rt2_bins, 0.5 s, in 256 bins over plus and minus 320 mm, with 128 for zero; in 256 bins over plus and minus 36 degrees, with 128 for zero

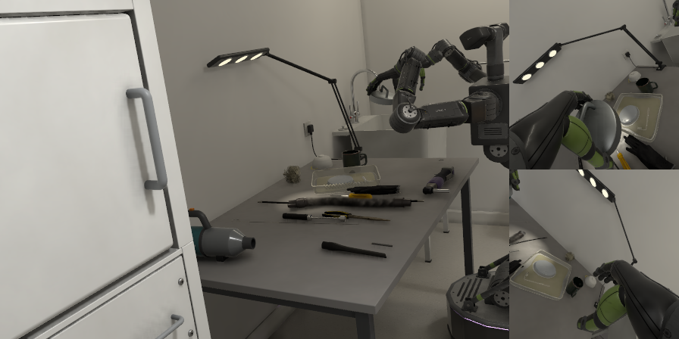R 420 -181 421, 30 7 -95, 92 24 31, 85, tips 15 -3 124, 21 97 125, 4 97 125, -12 97 121, -28 98 106. L 421 176 427, 30 -8 -95, -92 25 -31, 96, tips 15 14 121, 21 -109 121, 4 -109 124, -12 -107 122, -28 -106 100. Base. Camera -327 2283 713, 55 -80 -23, -83 -53 -14

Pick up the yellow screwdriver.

0 128 128 128 128 128 128 30 128 128 128 128 128 128 128 128 128 128 128 128 128 128 128 128 128 128 128 128 128 8 128 129 128 128 128 128 128 128 128 128 128 128 128 128 128 121 158 117
